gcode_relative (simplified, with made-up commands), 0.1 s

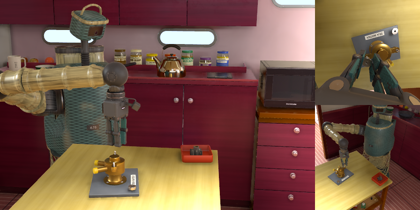R 790 -19 144, 1 0 -100, 69 -73 1, 23. Base. Camera 2112 -327 610, -92 32 -24, 33 94 0

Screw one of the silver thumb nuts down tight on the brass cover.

G91 G1 X-1.4 Y-1.6 Z-3.4 A0.0 B0.0 C0.3 S13.1
